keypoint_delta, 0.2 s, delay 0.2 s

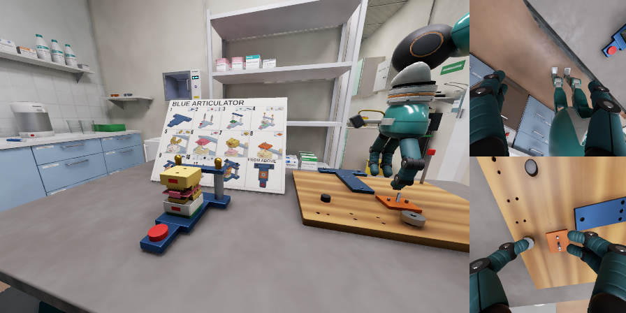R 318 126 303, -1 100 0, 42 1 91, 57, tips 0 -37 136, 12 37 137, -12 37 137. L -326 -25 79, 0 100 0, 91 0 41, 126, tips 0 75 145, 12 -74 147, -12 -74 147. Base. Head -24 14. Camera 207, 0 25 97, 100 0 0

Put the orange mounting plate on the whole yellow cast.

R548520501513500493491499510t500500500i500500500m500499500 L500500500 B500500500
